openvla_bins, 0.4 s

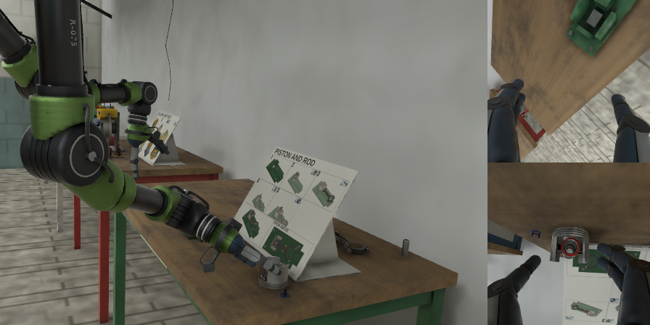R 45 233 1029, 73 56 40, -45 -5 89, 85, tips 0 -52 146, 12 50 147, -12 50 147. L -313 0 1499, 21 81 54, -51 57 -65, 126, tips 0 75 145, 12 -74 147, -12 -74 147. Base. Camera 451, 6 -98 -17

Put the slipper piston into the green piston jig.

136 138 133 128 128 128 172 128 128 128 128 128 128 128 128 128 128 128 128 128 128 128 255 128 128 128 128 128 128 128 128 128 128 128 128
